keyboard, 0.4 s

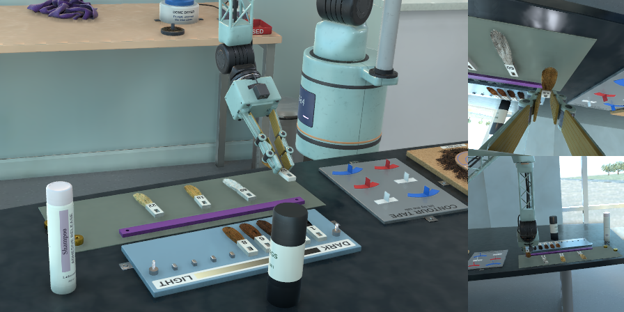R 160 763 1785, 38 61 -70, 88 0 48, 23. Camera 839, 2 39 92, 100 -5 0

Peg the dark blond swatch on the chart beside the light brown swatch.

> a35 r4 s83 x2
